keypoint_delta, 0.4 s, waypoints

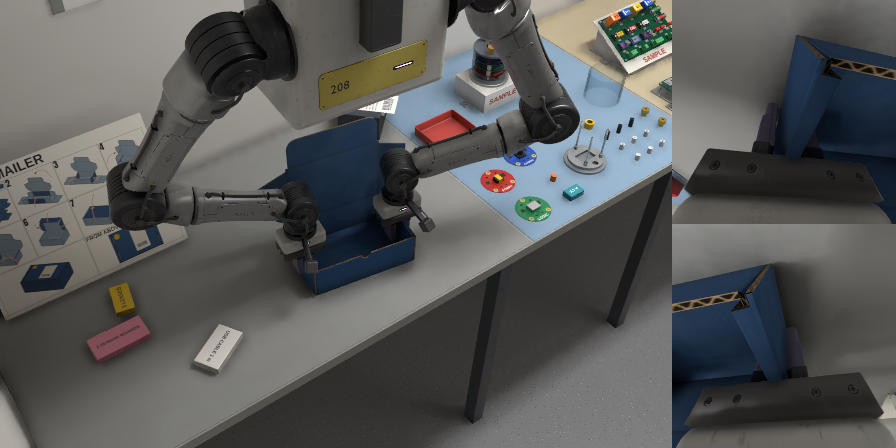R -93 1304 1197, 0 100 0, -90 0 -43, 9. L 114 1305 1297, 0 100 0, -91 0 -43, 19. Base. Camera 2151, -1 70 71, 100 2 0

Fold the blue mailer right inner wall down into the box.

R500500500496500498504500502 L500477498506500502497500498 B500500500
